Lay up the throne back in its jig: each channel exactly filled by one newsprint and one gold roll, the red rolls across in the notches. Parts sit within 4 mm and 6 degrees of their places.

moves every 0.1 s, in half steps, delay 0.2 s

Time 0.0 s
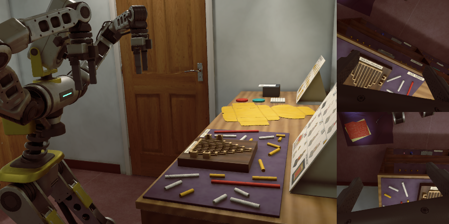C513 R436534500500600500512500599110e394502445 L474533569500600500512500599110e437491630

hold
B503500504
B510500514
B520501528
B531501543
L504502503 B539502555
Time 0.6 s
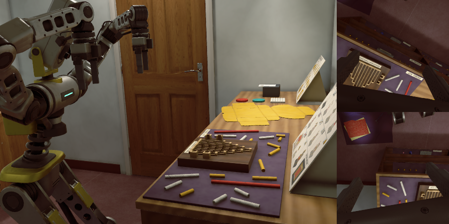C513 R439534501500600500510500600110e397502445 L475532571500600500510500600110e438491630

R504500503 B546502564
B551503570
R502500502 B553504574
L502500502 B553504575
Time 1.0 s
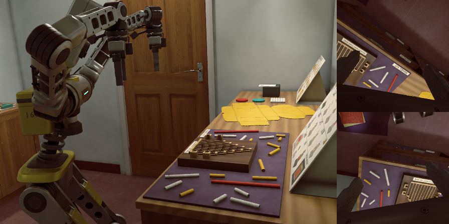C513 R466534512500600500493500600110e430501449 L489533587500600500493500600110e441491639

B552504573
B549503569
B543502561
L498500500 B535502550
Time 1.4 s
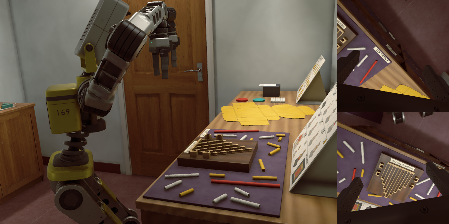C513 R496534534500600500471500596110e475501464 L503533612500600500471500596110e445491652

B527501537
B517501524
R498500498
R497500495 L499498496 B501500496
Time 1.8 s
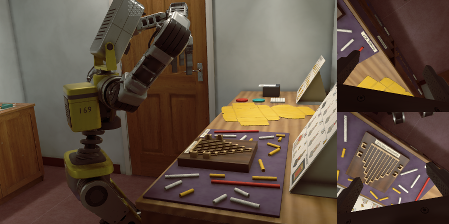C513 R513534550500600500458500591110e504501480 L508533629500600500458500591110e445491661

B500499484
B501500474
L504502499 B501500463
B502500453
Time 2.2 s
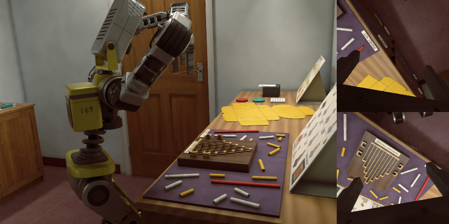C513 R513534548500600500460500592110e506502481 L510532627500600500460500592110e447491661

B502500444
R500500498 B503500437
R500500498 B503500431
L500500498 B503500426
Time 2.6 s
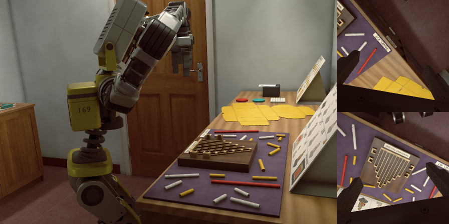C513 R510535537500600500474500597110e494502472 L519533615500600500474500597110e460491658

L500500498 B503500421
B503499419
B503499419
B503500420
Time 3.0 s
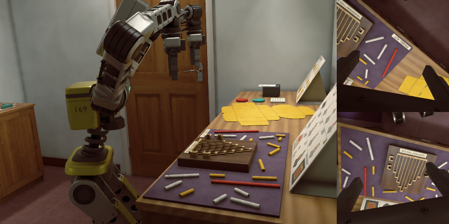C513 R502534520500600500496500600110e473502460 L529533594500600500496500600110e481491650

B502500422
B502500426
B502500432
B503500439
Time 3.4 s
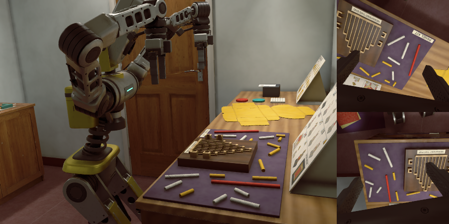C513 R490534504500600500520500598110e448502453 L533533570500600500520500598110e500491635

B502500447
B502500456
L500500502 B501500466
R502500502 B501500476
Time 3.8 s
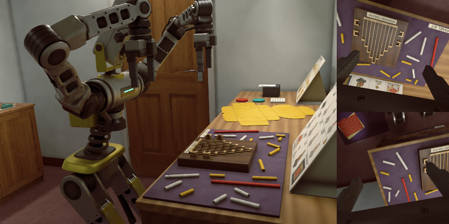C513 R479535495500600500536500593110e427502452 L533533552500600500536500593110e512491621

B500500487
L500500502
hold
hold
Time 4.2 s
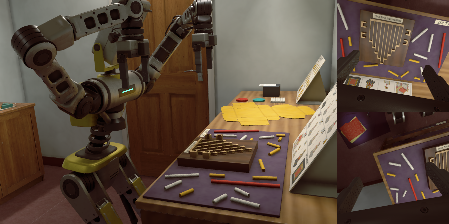C513 R475535492500600500542500591110e419502453 L532533546500600500542500591110e517491615

hold
hold
R502504498500500500460 L508508503500498500460
R507510495500502500460 L517516509500494500460
R516518488500504500460 L532530515502482502460
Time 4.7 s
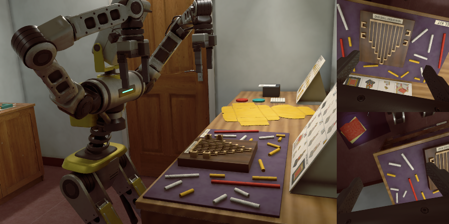C513 R475535492500600500542500591110e419502453 L532533547500600500542500591110e517491616

R523526483500508502460 L544542519501466504460
R530536476502516502460 L548546520501450504471
R537542473503526505478 L545544521501436506500e508510511
R539546470505538505500 L544542519501430506500e504506511
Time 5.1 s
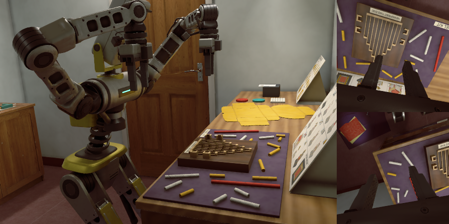C513 R478538490500600500545500589039e421503452 L538539549499600500529500596030e519494618

R541548470505546505500 L542540519499428506500
R541548470505550507500e521504497 L542540519499428506500e520524517
R541548470505550507500e522504499 L542538519497428506500e527534522
R541548470505548505500e521508495 L542540519497428506500e524534526
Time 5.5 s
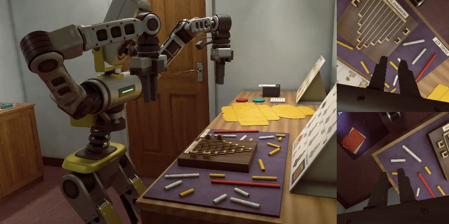C513 R486548484496600504566499575017e425505450 L548548554494600499481500598021e521496620

R541548470506548503500 L542540519495428505500e522534528
R541548470508550503500e523528485 L540540518495428505500e518532529
R541548470508550501500e523534483 L542538519495426503500e518534529
R541548468508550501500e519532483 L542538517495426503500e514532528
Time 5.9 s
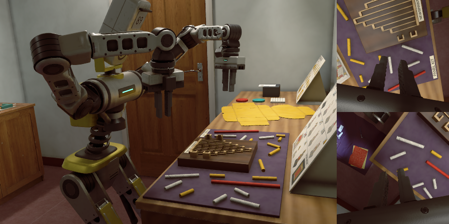C513 R495558478494599510589500546017e430507450 L557556558492599493433500575021e526503625

R541546468508548501500e519534485 L540538518493428503500e513532530
R541548470508548499500e518532487 L540540518494428501500e509530530
R541548470508550499500 L542540519494428501500
R539548470508550499500 L542540519492428499500e506526525
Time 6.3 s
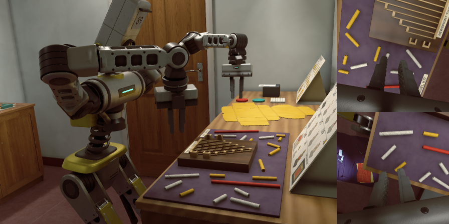C513 R504568471498598518599500511017e435514446 L565564562495599485405500530021e530510631

R541548470509548497500e514528490 L542540519492428499500e504526525
R541548470509548497500e512536488 L540540518492428499500e507528521
R541548468507550495500 L542540519494426497500e506524515
R541548470507550495500 L542538519495426495500e509526509
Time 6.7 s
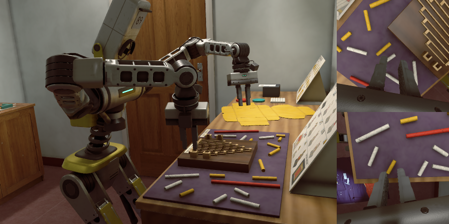C513 R513579465506597523597500475017e438520444 L574573566505598479403500477021e531516637

R539548472507548495500 L540538518495428495500e507520505
R539550472507544495500 L542540519495428495500e508520499
R535552473505540495500e511536494 L542540519495426495500e511518494
R530552478503530496500 L540540516497426493500e512516486
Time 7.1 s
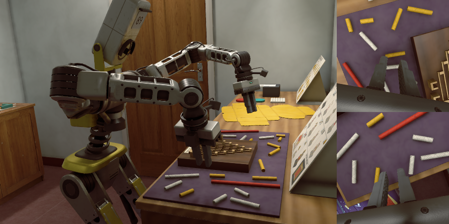C513 R522589459517595525581500442017e441525443 L583582570518597481428500431021e532521639

R523548481501518496500 L540540516497428493500e515520480
R516540488500508498500 L542548519499432494500e516524474
R509534493500504500500 L541554521499438494500
R507522497 L534556515499456494500
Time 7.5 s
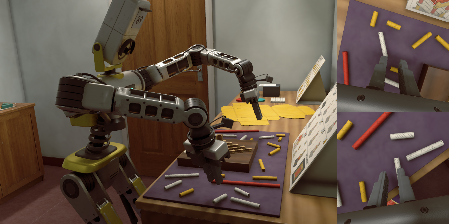C513 R528600454525594523566500425017e444531442 L591590574530595492473500404021e535525637

R500514498 L526554512501474496500
R500506500 L515542506e509528491
L508526503e506526501
L502512502
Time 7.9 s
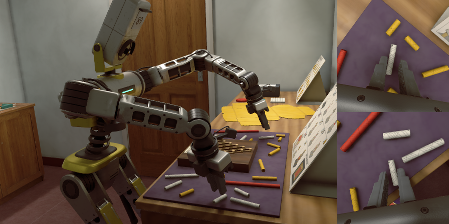C513 R530605453526594522565500424017e446534442 L599602577534594502507500400021e538530631

hold
hold
hold
R507504507
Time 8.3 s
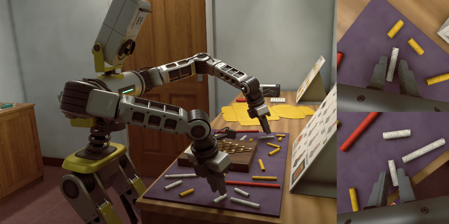C513 R530606453526594522565500424017e446534442 L600606578534594503507500400021e539533631

R512510514
R518516517
R518520515
R514520512
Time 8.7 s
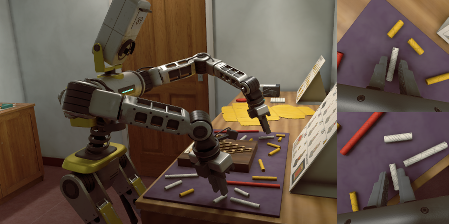C513 R531607455526594522565500424017e448534443 L600605578534594503507500400021e539533631

R509516507
R504510503
R500504500500502498492
hold
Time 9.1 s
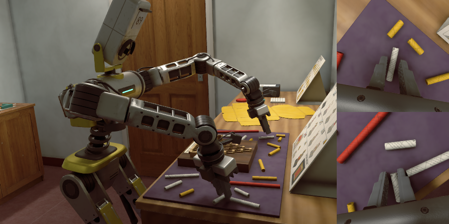C513 R534611457526594522565500424017e451536444 L600605578534594503507500400021e539533631

R500500500500500500500
R500492500
R500482502
R501468508
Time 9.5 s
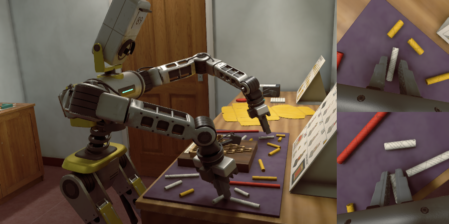C513 R534611457526594522565500424011e451536444 L600605578534594503507500400021e539533631

R501456518500504500500
R503450545500512500500
R505450574500522500500
R507458598500532500500
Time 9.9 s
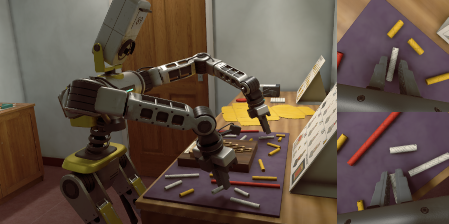C513 R534603460527594521563500422011e450533444 L600605578534594503507500400021e539533631

R509470613500540500500e528454529
R509480621500546500500
R509488623502546500500
R507492623502546500500
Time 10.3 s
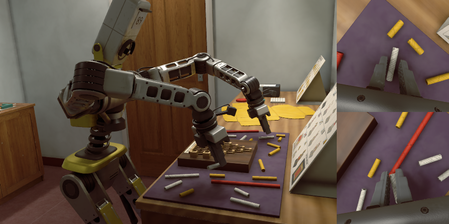C513 R535595481531594514542499409011e453524448 L600605578534594503507500400021e539533631

R507496623502548500500
R509500623502548500500
R509502623502546500500
R509502621500546500500e562470619
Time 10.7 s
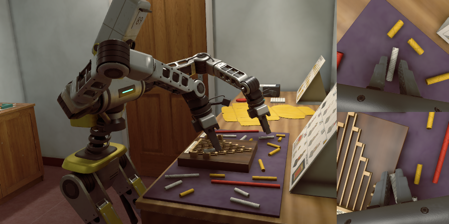C513 R537594508534594503510500400011e465512462 L600605578534594503507500400021e539533631

R507504621500546500500
R508506615500542500500
R508510606502536500500
R506514590502524500500
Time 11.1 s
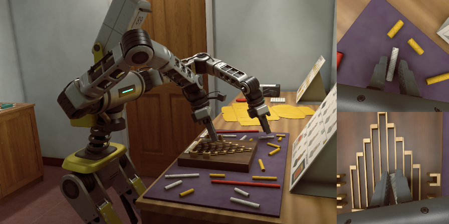C513 R538595533533594491477499403011e479507487 L600605578534594503507500400021e539533631

R503514569500512498500e527530549
R501514543
R503514523
R503510509
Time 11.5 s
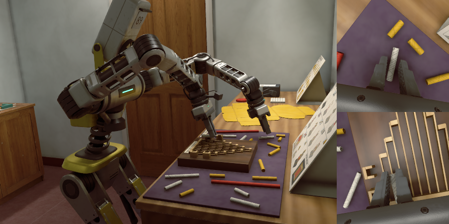C513 R539597551532594487462500407011e486511505 L600605578534594503507500400021e539533631

hold
R500500500
hold
L502500500
R500502500 L510504500
